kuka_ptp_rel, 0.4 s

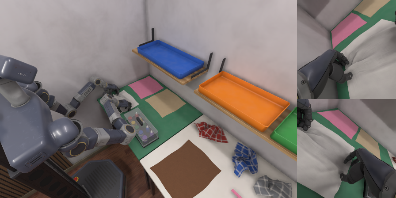R joints 3 51 -76 79 12 -84 83, 514 55 15, 2 7 -100, 98 -18 1, 49, tips 14 17 124, 21 67 125, 4 95 125, -13 72 122, -27 74 109. L joints 32 30 -30 81 23 -71 -13, 581 252 15, 0 0 -100, -98 20 0, 31, tips 15 -24 124, 21 -68 125, 4 -71 125, -12 -67 122, -27 -69 109. Torso joints 521. Base. Camera 71 -682 915, 51 51 -69, 66 -74 -6

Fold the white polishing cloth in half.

R: PTP_REL {A1 0.30, A2 0.22, A3 -1.43, A4 1.06, A5 0.27, A6 -0.58, A7 1.35}
R: GRIP(9.9)
R: SET_thumb({thumb_x 1.3, thumb_y 18.7, thumb_z -4.1})
R: SET_index({index_x 0.0, index_y -12.0, index_z -2.7})
R: SET_middle({middle_x 0.2, middle_y -9.3, middle_z -0.2})
R: SET_ring({ring_x 0.0, ring_y -5.1, ring_z 0.1})
R: SET_little({little_x -0.1, little_y -5.9, little_z 0.1})
L: PTP_REL {A1 0.80, A2 -1.25, A3 0.01, A4 1.59, A5 -0.17, A6 -0.32, A7 -0.59}
L: GRIP(0.2)
L: SET_thumb({thumb_x 1.1, thumb_y -16.0, thumb_z -4.6})
L: SET_index({index_x -0.4, index_y 10.8, index_z -2.8})
L: SET_middle({middle_x 0.6, middle_y 7.7, middle_z -1.3})
L: SET_ring({ring_x 0.0, ring_y 5.4, ring_z -0.5})
L: SET_little({little_x -0.2, little_y 5.3, little_z 0.1})
